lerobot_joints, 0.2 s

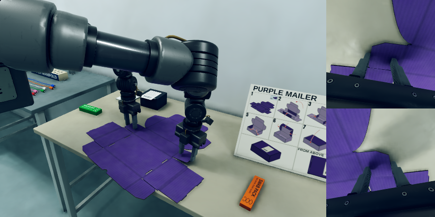R joints 77 28 -113 68 -56 3 -51, 575 -281 29, 0 8 -100, 6 -100 -8, 46. L joints 77 2 -120 64 -53 3 -21, 553 61 17, 0 -8 -100, 6 -100 8, 47. Torso joints 838. Base. Camera 39 -705 567, 61 65 -45, 73 -68 2
{"right_j1.pos": 77.0, "right_j2.pos": 28.0, "right_j3.pos": -112.8, "right_j4.pos": 68.4, "right_j5.pos": -56.1, "right_j6.pos": 2.8, "right_j7.pos": -50.7, "right_grip.pos": 42, "left_j1.pos": 77.4, "left_j2.pos": 2.0, "left_j3.pos": -119.8, "left_j4.pos": 63.9, "left_j5.pos": -53.2, "left_j6.pos": 2.8, "left_j7.pos": -21.0, "left_grip.pos": 43, "t1.pos": 838.5, "forward.pos": 0.0, "left.pos": 0.0, "turn_left.pos": 0.0}

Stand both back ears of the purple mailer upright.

{"right_j1.pos": 79.4, "right_j2.pos": 28.4, "right_j3.pos": -113.0, "right_j4.pos": 71.8, "right_j5.pos": -57.0, "right_j6.pos": 3.4, "right_j7.pos": -48.2, "right_grip.pos": 40, "left_j1.pos": 79.5, "left_j2.pos": 2.3, "left_j3.pos": -119.7, "left_j4.pos": 66.8, "left_j5.pos": -53.0, "left_j6.pos": 3.3, "left_j7.pos": -19.2, "left_grip.pos": 40, "t1.pos": 837.0, "forward.pos": 0.0, "left.pos": 0.0, "turn_left.pos": 0.0}
